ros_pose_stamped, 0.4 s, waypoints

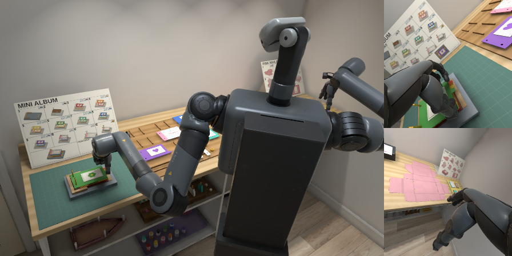R 538 -282 338, 0 0 -100, 100 0 0, 96, tips 17 -13 122, 29 106 123, 6 107 125, -18 107 121. L 117 623 63, -1 1 -100, -76 -65 0, 29, tips 17 -11 112, 26 -69 109, 6 -44 75, -13 -40 67. Base. Camera -700 115 847, 84 15 -52, 21 -97 7
right_pose: {position: {x: 0.5378, y: -0.2822, z: 0.3383}, orientation: {x: -0.707, y: -0.707, z: 0.000, w: 0.001}}
right_gripper: {position: 0.0960}
right_thumb: {thumb_x: 0.0168, thumb_y: -0.0127, thumb_z: 0.1219}
right_index: {index_x: 0.0291, index_y: 0.1060, index_z: 0.1235}
right_middle: {middle_x: 0.0056, middle_y: 0.1070, middle_z: 0.1246}
right_ring: {ring_x: -0.0180, ring_y: 0.1068, ring_z: 0.1211}
left_pose: {position: {x: 0.1167, y: 0.6234, z: 0.0631}, orientation: {x: -0.909, y: 0.416, z: 0.006, w: 0.004}}
left_gripper: {position: 0.0287}
left_thumb: {thumb_x: 0.0170, thumb_y: -0.0110, thumb_z: 0.1119}
left_index: {index_x: 0.0259, index_y: -0.0686, index_z: 0.1092}
left_middle: {middle_x: 0.0056, middle_y: -0.0438, middle_z: 0.0747}
left_ring: {ring_x: -0.0131, ring_y: -0.0398, ring_z: 0.0669}
base: {forward: 0.0000, left: 0.0000, turn_left: 0.000}

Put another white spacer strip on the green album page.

right_pose: {position: {x: 0.5380, y: -0.2819, z: 0.3382}, orientation: {x: -0.707, y: -0.707, z: 0.000, w: 0.001}}
left_pose: {position: {x: 0.1789, y: 0.5577, z: 0.0563}, orientation: {x: -0.838, y: 0.546, z: 0.006, w: 0.001}}
left_gripper: {position: 0.0208}
left_thumb: {thumb_x: 0.0170, thumb_y: -0.0194, thumb_z: 0.1076}
left_index: {index_x: 0.0259, index_y: -0.0656, index_z: 0.1091}
left_middle: {middle_x: 0.0056, middle_y: -0.0438, middle_z: 0.0757}
left_ring: {ring_x: -0.0131, ring_y: -0.0408, ring_z: 0.0669}
